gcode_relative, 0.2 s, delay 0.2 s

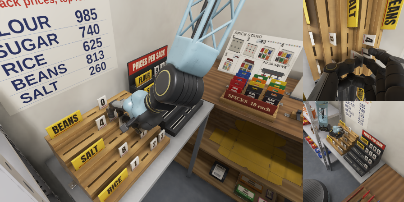R 683 -149 966, 62 -18 -77, 73 -22 64, 0, tips 0 8 164, 30 51 178, 0 29 179, -30 -25 119. Camera 456 196 1364, 29 -74 -61, -93 -37 1

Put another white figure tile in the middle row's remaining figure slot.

G91 G1 X-13.9 Y-42.3 Z3.3 A-1.0 B0.4 C0.0 S0.3
